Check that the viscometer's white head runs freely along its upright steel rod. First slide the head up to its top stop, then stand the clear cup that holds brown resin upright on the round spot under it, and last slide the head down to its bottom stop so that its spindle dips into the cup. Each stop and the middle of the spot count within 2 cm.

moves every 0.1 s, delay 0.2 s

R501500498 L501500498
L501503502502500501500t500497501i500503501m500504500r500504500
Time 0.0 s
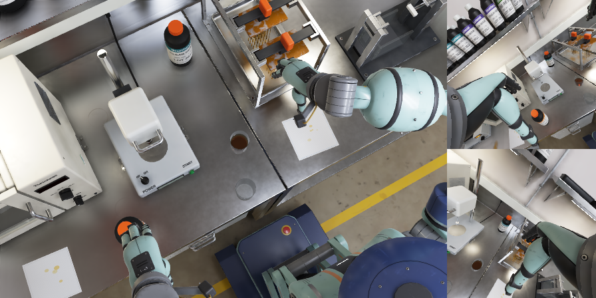C576 R540743344500600500451500587096t515488623i521606624m504606625r487607622e635711316 L470725252500600500548500413096t515512623i521394624m504394625r487393622e483725160

L499509509505500502500t500493501i500507501m500507500r500507500
L497518518508501504500t500490501i500510501m500510500r500510500
L495525525512501506500t500489500i500510500m500511500r500510500
L493529530515501507500t500490500i500510500m500511500r500511500
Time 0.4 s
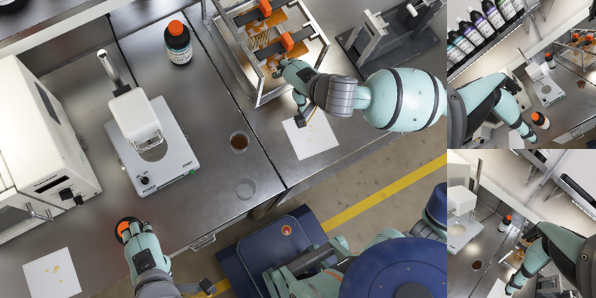C576 R540743344500600499451501587096t515488623i521606624m504606625r487607622e635711316 L469729256497600506548507413089t515505624i521402626m504401625r487400622e480728160

R501499499 L492530533517502507500t500490500i500510500m500511500r500511500
L492531534517502508500t500489500i500510500m500511500r500511500
L492530533518501508500t500489500i500511500m500511500r500511500
L492530533518501508500t500499500i500502500m500503500r500506500
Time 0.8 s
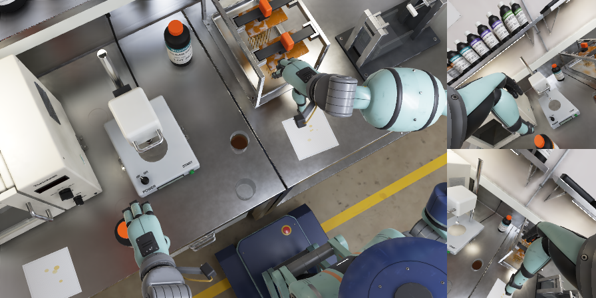C576 R540743344500600499451501587096t515488623i521606624m504606625r487607622e635711316 L464741271487595528544531416062t515492624i521415626m504415625r488414622e473739159

L491530533518502508500t500489499i500506499m500503499r500505500
L491530531517502508500t499500500i500502500m500502500r500501500
L491529528517501508500t500497500i500505500m500505500r500503500
L492527525516501507500t500497500i500502500m500501500
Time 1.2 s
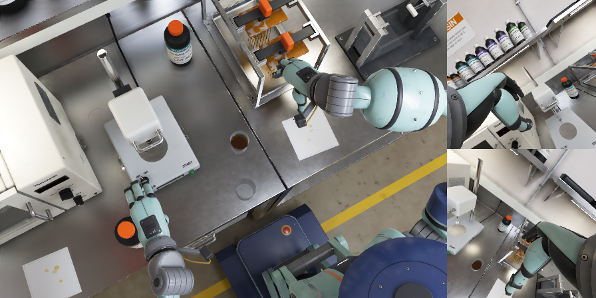C576 R540742344500600499451500587096t515488623i521606624m504606625r487607622e635711316 L460753287477583551538556426046t515483624i521422625m504421625r488422622e465750163

L494525523515501507500t502480496i500510498m500504499
L495524521515501507500t500499500i500501500m500501500
L497524519514501507500t500504501
L498524518514501507500t499509502
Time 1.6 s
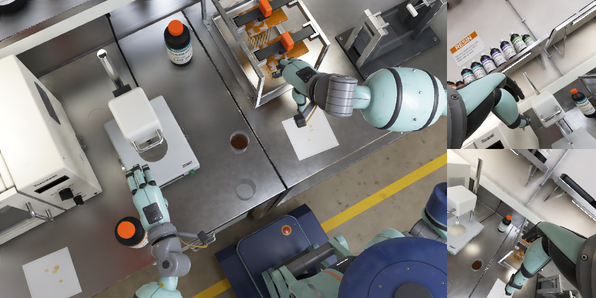C576 R540743344500600499451500587096t515488623i521606624m504606625r487607622e635711316 L457764299470568567530574440031t516473623i521429624m504425625r488424622e458760169

L500525519514501507500
L502527518515501507500
L504528518515502507500
L505528516515502507500e492485556
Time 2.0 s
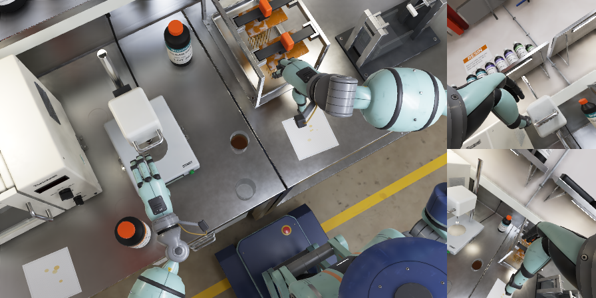C576 R540742344500600499451500587096t515488623i521606624m504606625r487607622e635711316 L456775309465550579522587455042t515482625i521425625m504424625r488424622e455761178

L506528515515502507500e493487562
L506522514514502507500e495491561
L504517512511501506500e498493557
L500510511507501504500e501492546
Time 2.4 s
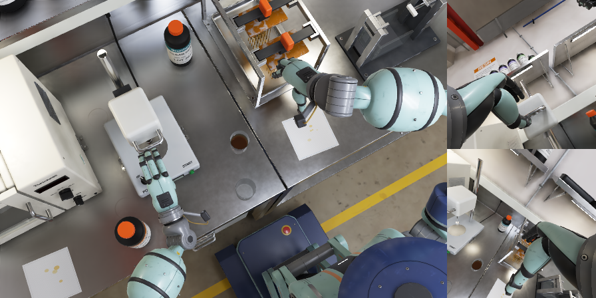C576 R540742344500600499451500587096t515488623i521606624m504606625r487607622e635711316 L458786317463529588512596474042t515482625i521425625m504424625r488424622e451759196

L498505510504500502500e502493536
L498501505502500501500e502497525
L499499500e502498518
Le501500512
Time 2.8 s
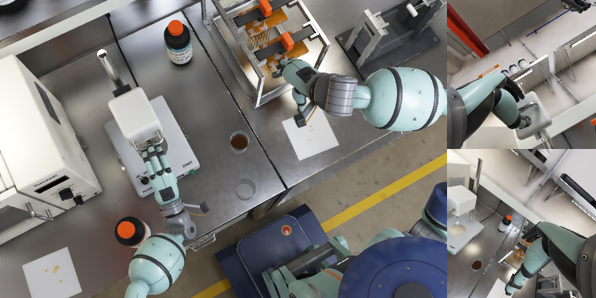C576 R540743344500600499451501587096t515488623i521606624m504606625r487607622e635711316 L457789321463521590508598481042t515482625i521425625m504424625r488424622e452757208

L500499498
hold
hold
hold
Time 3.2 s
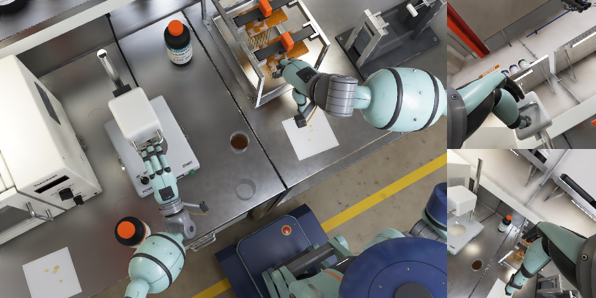C576 R540742344500600499451501587096t515488623i521606624m504606625r487607622e635711316 L457788321463520590508598481042t515482625i521425625m504424625r488424622e452757208

L501498497
hold
hold
hold
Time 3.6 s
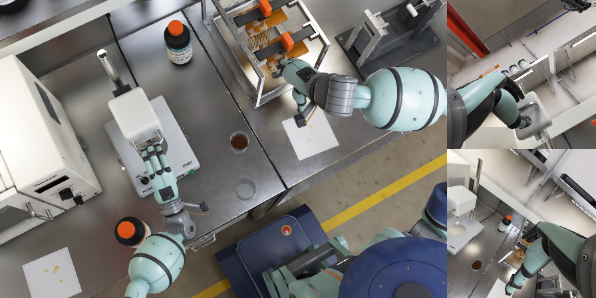C576 R540743344500600499451501587096t515488623i521606624m504606625r487607622e635711316 L457788321463521590508598481042t515482625i521425625m504424625r488424622e452756207

hold
L499500502t500495500i500503500m500503500r500504500
L497501506t500494500i500505500m500505500r500505500
L497501509t500494500r500505500
L497502510t500495500i500505500m500505500r500505500
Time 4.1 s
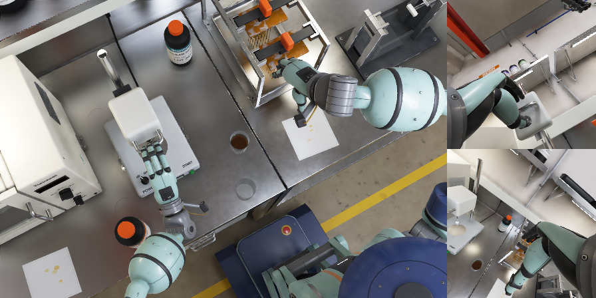C576 R540742344500600499451501587096t515488623i521606624m504606625r487607622e635711316 L457788322462520590508598481038t515479625i521427625m504426625r488426622e452756209

L497501509t500495500i500505500m500504500r500505500
L497501507t500495500i500505500m500505500r500505500
L498500503t500495500i500505500m500505500r500505500
Lt500495500i500505500m500505500r500505500
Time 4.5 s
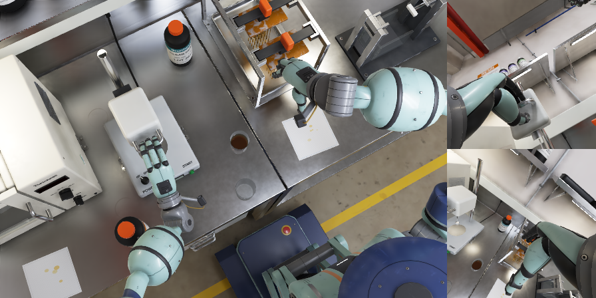C576 R540743344500600499451501587096t515488623i521606624m504606625r487607622e635711316 L455789327463520590508598481025t515473625i521433625m504432625r488432622e452756213

Lt500495500i500505500m500505500r500505500
L501499498t500495500i500505500m500505500r500505500
Lt500495500i500505500m500505500r500505500
Lt500495500i500505500m500505500r500505500
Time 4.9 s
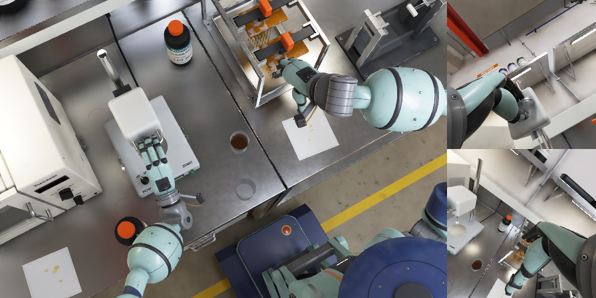C576 R540742344500600499451501587096t515488623i521606624m504606625r487607622e635711316 L455790327463520590508598481013t515467625i521439625m504438625r488439622e452756213

Lt500495500i500505500m500505500r500505500
Lt500495500i500506500m500505500r500505500
Lt500495500i500501500m500505500r500505500
L501495498t500498499i500503499m499500500r500505500
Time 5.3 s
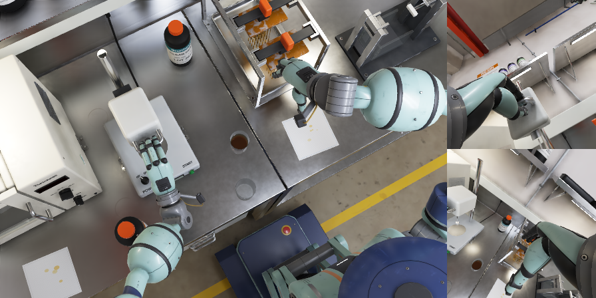C576 R540743344500600499451501587096t515488623i521606624m504606625r487607622e635711316 L455790327463520590508598481002t515461625i521444626m504444625r488445622e452756213

L500489498t501484493i499511495m500502498r500504500
L500481498t503470485i498519492m500506496
L501474498t506458476i498521490m501510495
L501467497t506457475i500517491m501507496e504486502
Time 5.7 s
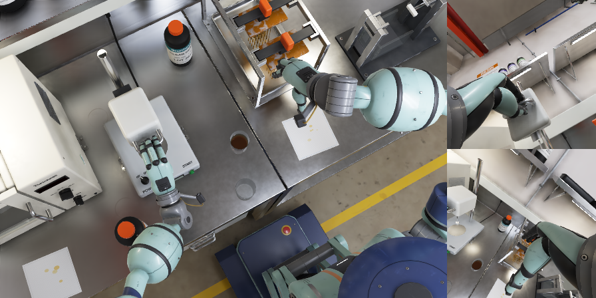C576 R540743344500600499451501587096t515488623i521606624m504606625r487607622e635711316 L455788327463522590508598480000t515461625i520449624m504448624r488450622e452755212

L501466496t506459476i502518490
L502469497t505460477
L503473496
L502478496
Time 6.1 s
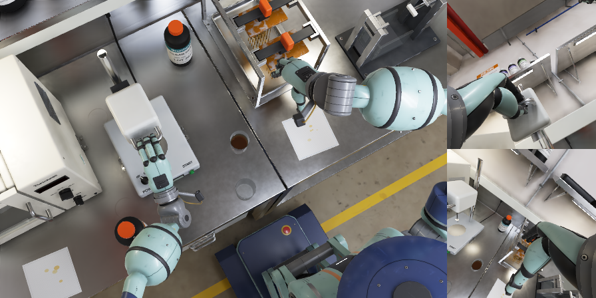C576 R539743344500600499451501587096t515488623i521606624m504606625r487607622e635711316 L454779328463521590508598481000t516459624i520450624m505454621r488451622e453751208

L502484496
L502490496
hold
hold
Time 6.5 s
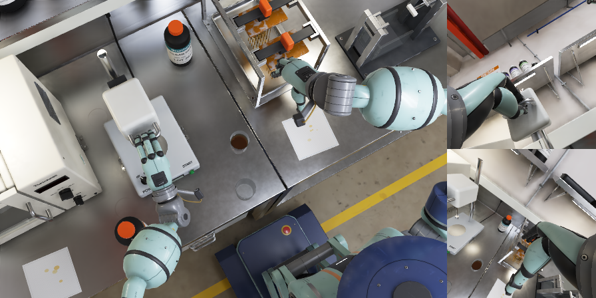C576 R539743344500600499451501587096t515488623i521606624m504606625r487607622e635711316 L454773328463521590508598481000t516460624i520451624m505454621r488451622e454750206

R501507497500500502500t500501500i500499500r500498500 L503494496
R500517498499501504500t500507502i500496501m500498500 L503495496
R498530499497501507500t500501500i500499500m500499500r500499500 L502496496
R496538500496502510500m500498500r500499500 L502498496
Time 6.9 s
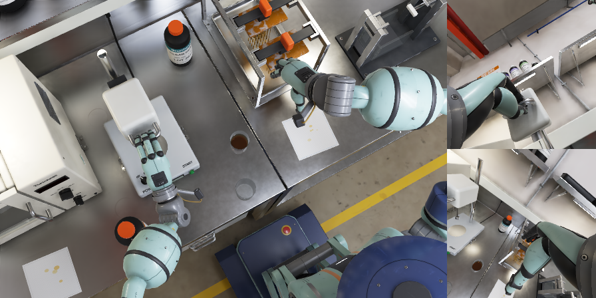C576 R539746345498600499451500587096t515490624i521604625m504606625r487605622e636712317 L454774328463520590508598481000t516460624i520451624m505454621r488451622e453750206

R495545501495502513500m500499500r500501500e505523523 L502499496
R495548502494502514500t500499500r500501500e505525522 L502500496
R495550502494502514500r500501500
R494551501494503514500r500499500
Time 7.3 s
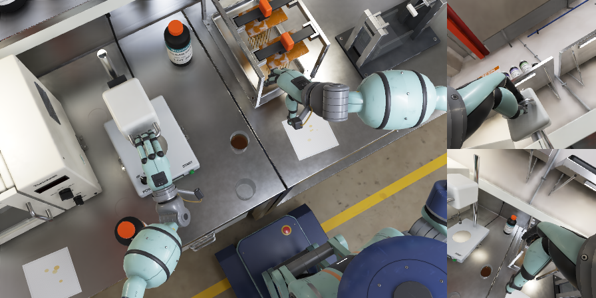C576 R535764346481598492454499589096t515489623i521604624m504604625r487605622e641719324 L454774328463520591508598482000t516458624i520450624m505453621r488451622e453750206

R493550501494503514500r500499500
R493551501494502514500e497533523
R493551501494502515500e496535523
R494551501495502514500e495539523 Lt505463478
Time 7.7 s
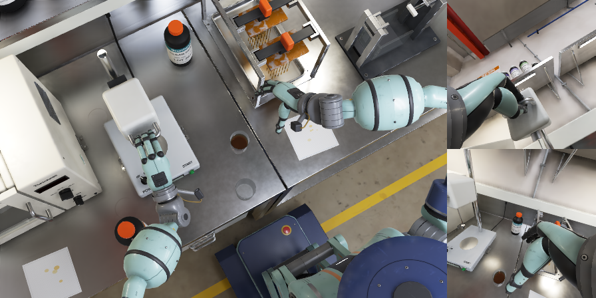C576 R531786347462591484457498590096t515490624i521604624m504604625r488605622e644731333 L454774328463520591508598482000t516458624i520449624m505453621r488451622e453750206

R494552501494503514500
R494553501494503514500
R494553502494503514500 Lt505463479
R494551503495502514500e497565517 Li499521489
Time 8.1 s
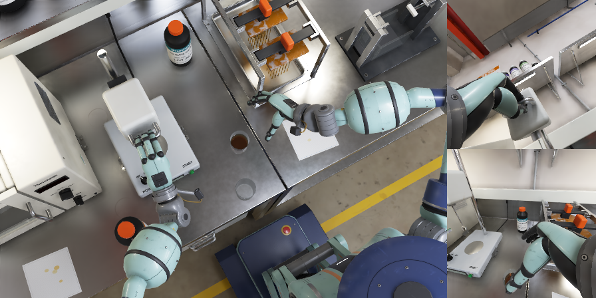C576 R527808348444580478461499592096t515490624i521604624m504604625r488605622e645749342 L454774328463520591508598482000t516457624i520449624m505453621r488451622e453750206

R494548502495502513500e495561511
R495545501496502512500e497561507
R496540500496502511500e495557502
R496531500497502509500 Lt504464479
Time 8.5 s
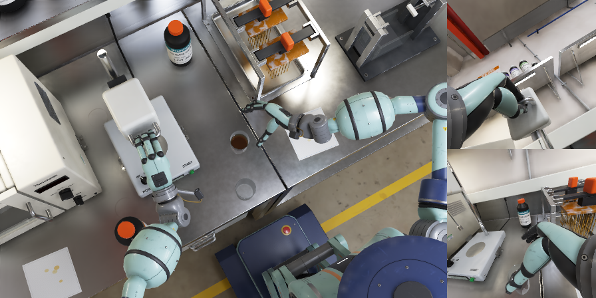C576 R523828350431567474464499593096t515490624i521604624m504604625r487605622e646774346 L454774327463520591508598481000t516457624i521448625m505453621r488451622e453750206

R496524498498502507500
R496516496498501505500
R498508497499500503500 Li498522488
hold
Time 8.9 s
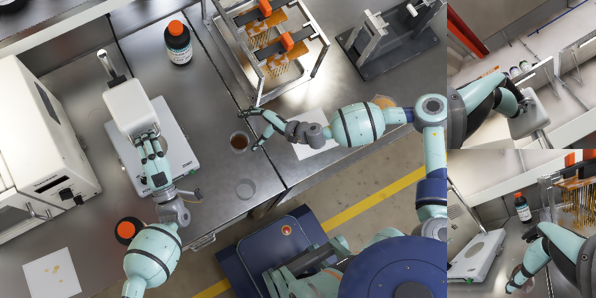C576 R521839350423558473466500594096t515490624i521604624m504604625r487605622e646789346 L454774327463520591508598481000t516457624i521448625m505453621r488451622e453750207

hold
hold
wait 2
R502497496
hold
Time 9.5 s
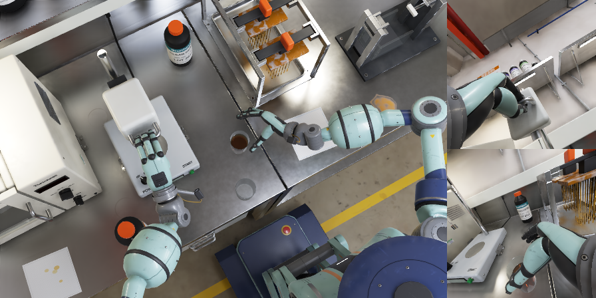C576 R520839350423557472466500594096t515490624i521604624m504604625r487605622e646791345 L454774328463520591508598481000t516457624i521449624m505453621r488451622e453750207

hold
hold
R499506496
R497514495t500501500i500495501m500498500r500499500
R495520495t500504501i500491501m500495500r500495500e484517499
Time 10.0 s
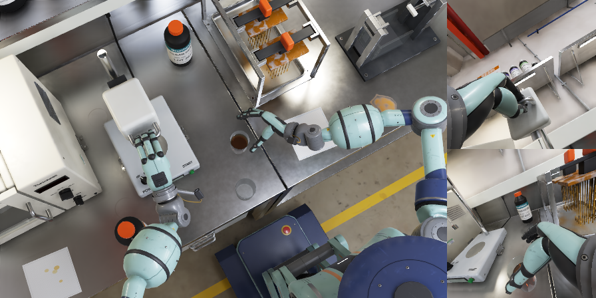C576 R520839350423557472466500594096t515490624i521604624m504604625r487605622e646791345 L454774328463520591508598481000t516457624i521449624m505453621r488451622e453750207

R494521496t500507501i500489501m500492500r500492500e483517499
R494523495t500510500i500489500m500490500r500490500e483518498 Lt505464479
R494521495t500511500i500490500m500489500r500489500e484518497
R495516496t500510500i500490500m500489500r500489500e486514497
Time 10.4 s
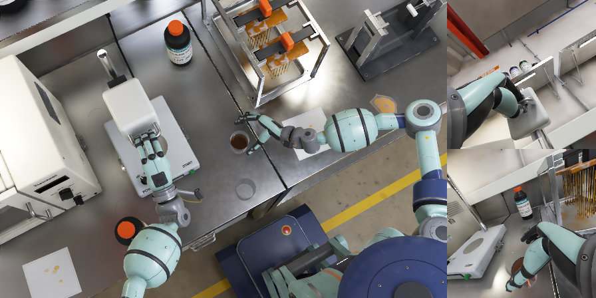C576 R517848349423557472466500594085t515495625i521594626m504598625r488598622e642798344 L454774328463520591508598481000t516457624i521448624m505453621r488451622e453750206

R497512496t500510500i500490500m500489500r500489500 Li498523488
R500505497t500511500i500489500m500489500r500490500
Rt500499500i500489500m500489500r500489500
Ri500501500m500489500r500489500 Lr500501500
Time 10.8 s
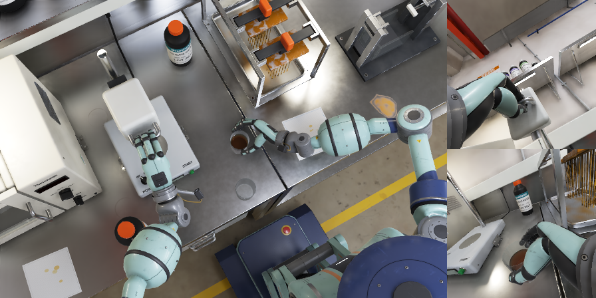C576 R515855348423557472466500594060t515507625i521581626m504584625r488584622e640803343 L454774327463520591508598481000t516457624i521448625m505453621r488451622e453750206

Rt500508500i500498500m500501500r500497500
Rt500520499i500496499m500503499
R501499498t500528497i499489498m500500498r500502500
Rt500522498i499489498m500496499r500497499
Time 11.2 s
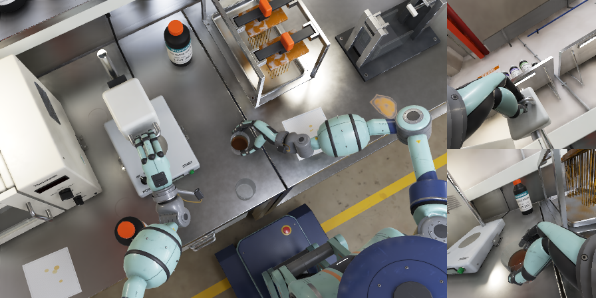C576 R515855348423557472466500594058t516506625i521580626m504579626r488575622e640803343 L454774327463520591508598481000t516457624i521448625m505453621r488452622e453750206

Rt500521498i499486498m500493499r500495499
hold
hold
R501492498
R499485498
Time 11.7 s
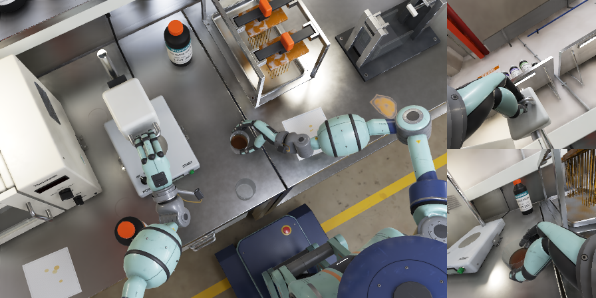C576 R515855348423557472466500594056t516509625i521580625m504580625r487576621e640803343 L454774327463520591508598481000t516457624i521448625m505453621r488452622e453750206

R492479497 Lt506465480
R485478496 Li498524487
R479479497e472486504
R478483497e471487503
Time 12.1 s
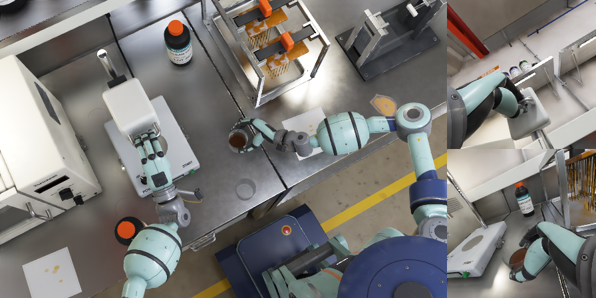C576 R512848347423557472466500594056t516509625i521580625m504580625r487576621e637799344 L454774327463520590508598481000t516457624i521448625m505453621r488452622e453750206

R481487497e473491501
R486490497e479495500
R493493498e484499499
Re490501499
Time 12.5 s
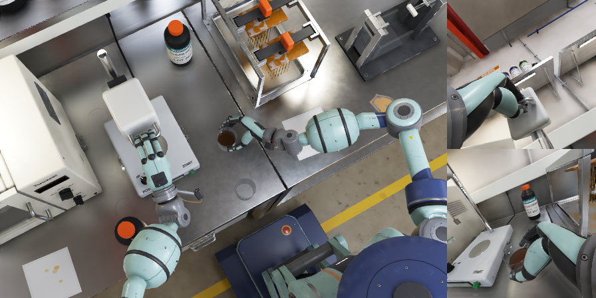C576 R503843347423557472466500594056t516509625i521580625m504580625r487576621e629794345 L454774327463520591508598481000t517457624i521449625m505453621r488452622e453750206

hold
hold
hold
R502498497
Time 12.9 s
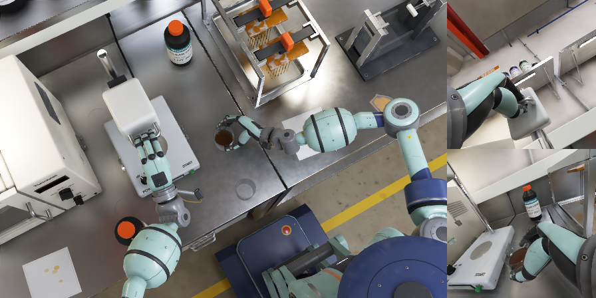C576 R502843347423557472466500594056t516509625i521580625m504580625r487576621e628794345 L454774327463520591508598481000t517457624i521449625m505453621r488452622e453750206

R499497497
R494495497
R486491497
R479487496e471492498
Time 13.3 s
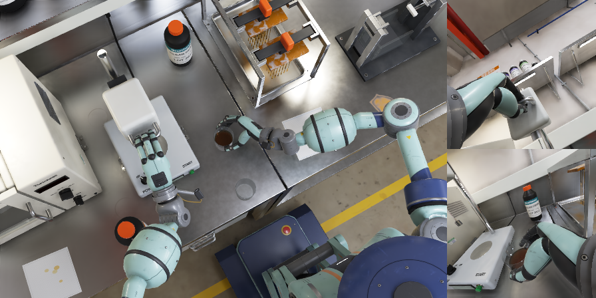C576 R501842347423557472466500594056t516509625i521580625m504580625r487576621e627794345 L454774328463520590508598481000t517457624i521449625m505453621r488452622e453750206

R472484496e466487497
R468482495t499522497i500487498e461487495
R464482495e457490491
R462487494e456493488
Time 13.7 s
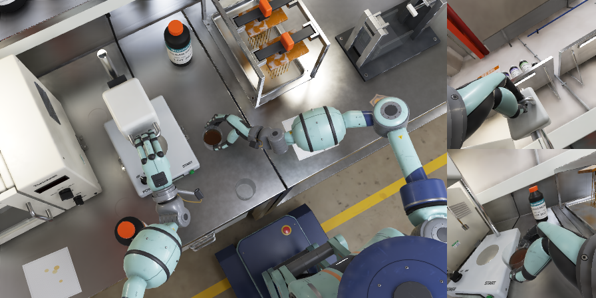C576 R490837346423557472466500594056t515509625i521580625m504580625r487576621e616790344 L454774327463520591508598481000t517457624i521448625m505453621r488452622e453750206

R461491494e455495485
R461498493e452501481
R460497493e451501477
R460499492 Li498524486
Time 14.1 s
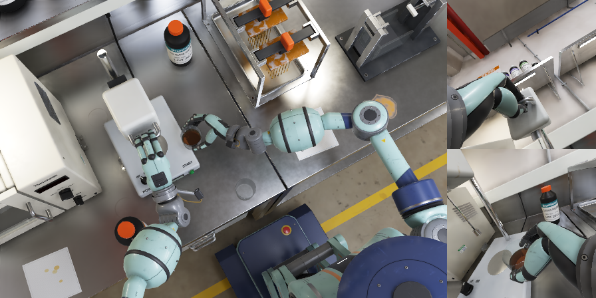C576 R472834344423557472466500594056t514508624i521580625m504580625r487576621e599787339 L454774327463520591508598481000t517457624i521449625m505453621r488452622e453750206

R462501491e454512470
R464502491e457519467
R469503492t502522497e460520465
R475505492e463518465 Li498524487
